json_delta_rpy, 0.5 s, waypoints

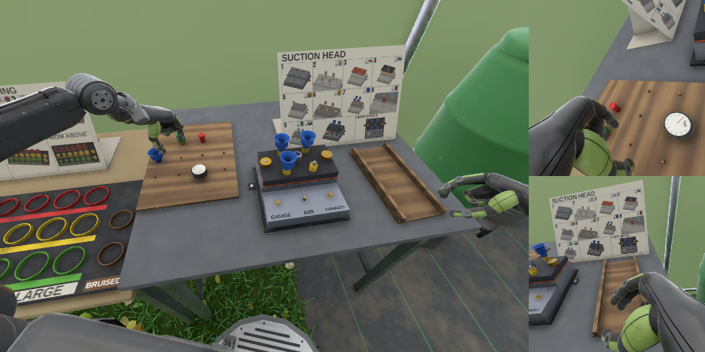R 445 -350 105, -4 72 -70, 100 8 2, 37, tips 15 21 124, 23 73 125, 7 73 125, -10 40 66, -21 39 59. L 525 365 102, 1 -1 -100, -93 36 -1, 32, tips 15 -14 124, 15 -79 125, 7 -43 74, -10 -40 66, -22 -39 60. Base. Head 10 49. Camera 98 14 511, 65 12 -75, 18 -98 0

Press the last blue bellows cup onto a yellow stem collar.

{"right": {"position": {"x": 0.0, "y": 0.2, "z": -0.1}, "grip": 0.39, "thumb": {"thumb_x": 0.1, "thumb_y": 0.1, "thumb_z": 0.0}, "middle": {"middle_x": 0.0, "middle_y": -0.1, "middle_z": 0.0}, "ring": {"ring_x": -0.1, "ring_y": -0.1, "ring_z": 0.0}, "little": {"little_x": -0.5, "little_y": 0.1, "little_z": -0.5}}, "left": {"position": {"x": 8.8, "y": 75.8, "z": -22.1}, "rotation": {"roll": 0.2, "pitch": -0.2, "yaw": 2.8}, "grip": 0.34, "thumb": {"thumb_x": 0.1, "thumb_y": 0.4, "thumb_z": 0.0}, "index": {"index_x": 0.2, "index_y": 0.1, "index_z": 0.0}, "middle": {"middle_x": 0.0, "middle_y": -0.4, "middle_z": -0.7}, "ring": {"ring_x": 0.0, "ring_y": 0.1, "ring_z": 0.0}, "little": {"little_x": 0.5, "little_y": -0.5, "little_z": -0.2}}, "base": {"forward": 0.0, "left": -0.1, "turn_left": 0.0}}
